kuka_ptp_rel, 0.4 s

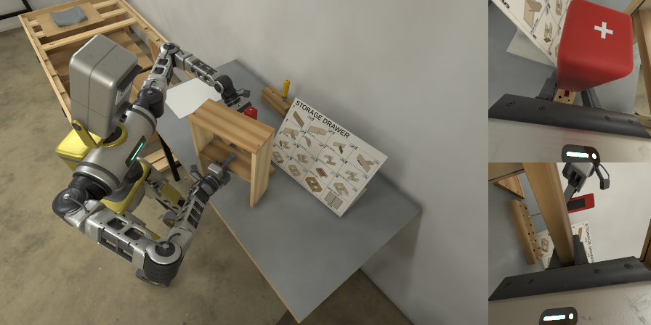R joints 89 16 -118 113 -53 -37 46, 382 166 175, 31 95 0, 0 0 100, 15. L joints 78 104 -82 128 93 -40 -4, 397 352 158, 62 -32 -72, -45 -89 1, 42. Torso joints 367. Base. Camera 596 -437 1001, -16 58 -80, 96 27 0

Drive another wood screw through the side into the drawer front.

R: PTP_REL {A1 0.05, A2 -0.03, A3 0.03, A4 -0.02, A5 0.08, A6 0.04, A7 0.00}
R: GRIP(0.0)
L: PTP_REL {A1 7.15, A2 0.33, A3 6.88, A4 1.00, A5 4.99, A6 -11.45, A7 2.77}
L: GRIP(31.5)
